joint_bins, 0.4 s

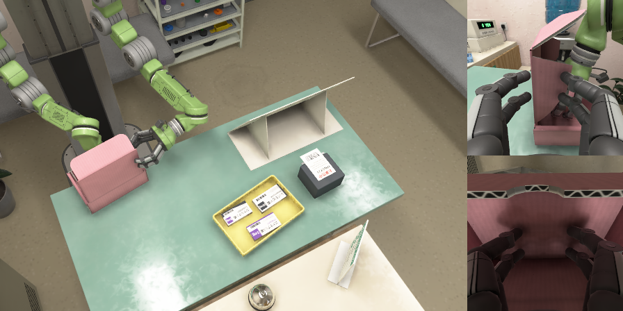R joints -25 -15 49 74 34 -114 -39, 487 -25 872, 25 6 -97, -18 98 1, 63, tips 18 -40 146, 18 39 146, -18 40 147, -18 -41 146. L joints 17 -16 73 27 120 -119 34, 515 74 1011, 16 -97 -17, -99 -16 -1, 42, tips 18 29 147, 18 -29 147, -18 -29 147, -18 29 147. Torso joints 754. Base. Camera 1343 -23 2266, -46 26 -85, 46 89 3

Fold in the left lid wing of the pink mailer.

128 128 128 128 128 128 128 154 128 128 128 128 129 128 128 128 128 128 128 128 118 132 123 129 122 142 122 63 128 128 128 128 133 128 128 132 128 128 123 128 128 128 128 128
